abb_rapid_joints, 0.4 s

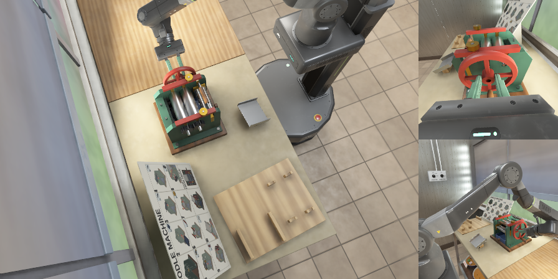R joints 18 67 55 60 90 -126, 651 -18 146, 2 91 -42, 100 -2 1, 30. Torso joints 475. Base. Camera 732 602 1144, -9 -30 -95, -93 37 -3
MoveAbsJ [17.6,66.6,55.4,60.5,89.7,-126.0], vmax, fine, tool0;
g_MoveTo 29.7;
Set_torso [474.8];
Set_base [0.0,0.0,0.0];

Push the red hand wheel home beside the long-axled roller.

MoveAbsJ [17.0,66.3,56.0,61.1,89.3,-126.0], vmax, fine, tool0;
g_MoveTo 0.2;
